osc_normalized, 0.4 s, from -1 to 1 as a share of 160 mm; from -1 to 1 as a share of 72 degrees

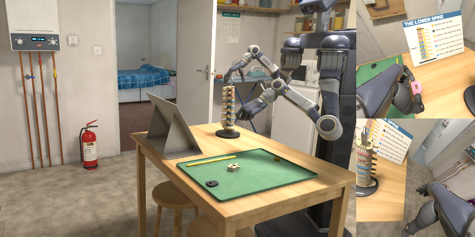R 352 -422 1038, 0 0 -100, 100 0 0, 96, tips 15 -12 123, 21 106 124, 4 106 125, -13 107 122, -28 104 102. L 417 68 905, 19 -43 -88, -91 -40 1, 21, tips 17 -21 107, 17 -71 108, 7 -44 64, -10 -41 58, -21 -41 52. Base. Camera 822 1497 1275, -5 -97 -25, -100 5 1

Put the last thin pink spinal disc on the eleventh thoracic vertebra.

[0.000, 0.000, 0.000, 0.000, 0.000, 0.000, -1.00, 0.000, 0.000, 0.000, 0.000, 0.000, 0.000, 0.000, 0.000, 0.000, 0.000, 0.000, 0.000, 0.000, 0.000, 0.000, 0.096, -0.357, 0.339, -0.001, 0.000, -0.341, 0.86, -0.002, -0.022, -0.006, 0.006, 0.025, -0.011, 0.000, -0.006, -0.005, 0.001, -0.002, -0.006, 0.000, 0.000, 0.000, 0.000, 0.000, 0.000]
